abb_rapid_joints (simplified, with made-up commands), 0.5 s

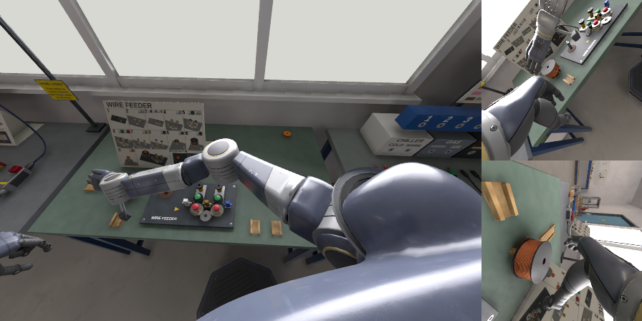R joints -25 72 -91 42 19 -39 12, 613 250 99, 75 -19 -64, 26 97 2, 96, tips 15 -21 118, 21 115 118, 4 116 120, -12 117 116, -27 110 98. L joints 89 57 -62 84 87 -94 -64, 400 439 131, 1 -1 -100, -62 78 -2, 17, tips 15 -24 125, 16 -69 126, 7 -43 74, -10 -41 66, -22 -39 59. Torso joints 630. Base. Head -26 52. Camera 101 -30 635, 56 -27 -78, -44 -90 0
T_ROB_R: MoveAbsJ [-25.4,72.3,-90.8,41.5,19.5,-38.9,11.5], v10, fine, tool0;
T_ROB_R: g_MoveTo 96.0;
T_ROB_R: Set_thumb [14.8,-21.4,117.7];
T_ROB_R: Set_index [21.3,114.8,118.4];
T_ROB_R: Set_middle [3.9,116.2,119.7];
T_ROB_R: Set_ring [-12.1,116.6,116.3];
T_ROB_R: Set_little [-27.1,110.2,98.0];
T_ROB_L: MoveAbsJ [88.6,57.0,-62.5,83.6,87.5,-94.1,-64.1], v10, fine, tool0;
T_ROB_L: g_MoveTo 16.8;
T_ROB_L: Set_thumb [14.7,-24.4,124.5];
T_ROB_L: Set_index [15.6,-69.2,125.7];
T_ROB_L: Set_middle [6.5,-43.3,74.5];
T_ROB_L: Set_ring [-10.2,-40.6,65.5];
T_ROB_L: Set_little [-21.7,-39.0,59.3];
Set_torso [629.9];
Set_base [0.0,0.0,0.0];
Set_head [-25.9,51.6];

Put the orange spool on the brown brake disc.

T_ROB_R: MoveAbsJ [-26.6,71.4,-91.3,39.0,18.6,-36.7,10.8], v30, fine, tool0;
T_ROB_R: Set_thumb [14.8,-21.9,117.5];
T_ROB_R: Set_index [21.3,115.4,118.2];
T_ROB_R: Set_middle [3.9,116.1,119.5];
T_ROB_R: Set_ring [-12.1,117.2,115.5];
T_ROB_R: Set_little [-27.8,112.9,95.6];
T_ROB_L: g_MoveTo 16.3;
T_ROB_L: Set_thumb [14.8,-24.6,124.5];
T_ROB_L: Set_index [15.5,-69.0,125.6];
T_ROB_L: Set_middle [6.5,-43.3,74.7];
T_ROB_L: Set_ring [-10.3,-40.6,65.7];
T_ROB_L: Set_little [-21.5,-39.0,59.3];
Set_base [0.0,-0.1,0.0];
Set_head [-25.8,51.6];
